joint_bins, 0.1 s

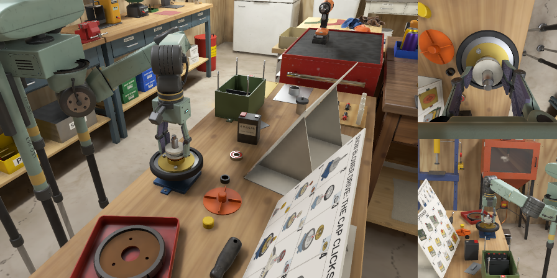R joints -43 109 73 116 65 96 26, 605 -133 112, 0 0 -100, -97 24 0, 57. Torso joints 609. Base. Camera 856 -794 570, -20 83 -53, 98 22 -2

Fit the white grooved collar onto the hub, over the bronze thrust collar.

128 128 128 128 128 128 128 136 128 128 128 128
